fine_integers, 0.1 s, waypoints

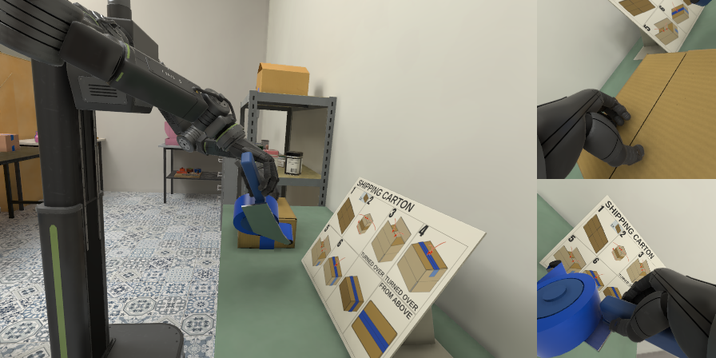R 459 -365 1015, 11 -14 -98, 99 -9 12, 16, tips 15 22 105, 18 52 105, 4 50 104, -10 47 101, -22 41 89. L 521 68 876, -3 -8 -100, -90 44 -1, 39, tips 13 -17 104, 17 -69 105, 4 -69 104, -10 -71 102, -23 -73 92. Base. Camera 397 -970 1165, 12 97 -20, 99 -11 6
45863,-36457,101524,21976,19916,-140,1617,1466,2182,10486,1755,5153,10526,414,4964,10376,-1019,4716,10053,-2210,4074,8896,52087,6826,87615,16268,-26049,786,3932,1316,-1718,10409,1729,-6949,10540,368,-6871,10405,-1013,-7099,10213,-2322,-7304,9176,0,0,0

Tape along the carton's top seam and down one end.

47033,-32584,103880,15957,22726,-135,202,1268,5135,9272,1686,3827,9997,430,4081,9981,-979,4405,9930,-1788,3525,8551,51913,6928,86867,16240,-26013,738,4750,1222,-940,10491,1722,-6871,10548,291,-6898,10503,-1017,-7171,10205,-2315,-7357,9190,-40,21,-4
